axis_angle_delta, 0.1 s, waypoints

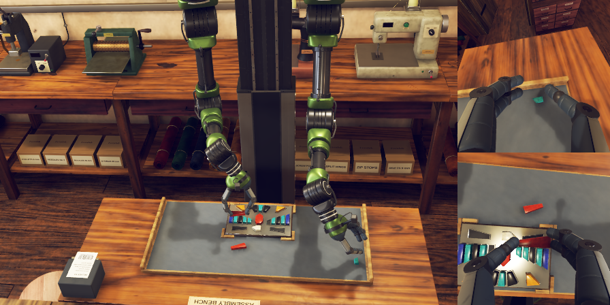R 483 -81 978, 42 -1 -91, 13 -99 7, 46, tips 0 -32 145, 12 28 146, -12 34 147. L 622 342 970, -1 70 -71, 96 -18 -20, 34, tips 0 26 145, 12 -25 146, -12 -25 147. Base. Camera 1913 122 2356, -78 -12 -61, -10 99 -7

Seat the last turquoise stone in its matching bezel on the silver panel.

right position: 0.0 0.0 -3.1; rotation: -0.61 -0.20 0.77 0.3; gripper: 3.1; thumb: 0.0 0.3 -0.1; index: 0.0 0.0 0.0; middle: 0.0 -0.5 -0.1
left position: 0.0 0.0 -3.1; rotation: -0.81 -0.21 -0.55 0.6; gripper: 3.3; index: 0.0 0.0 0.0; middle: 0.0 0.0 -0.1
base: 0.0 0.1 0.0
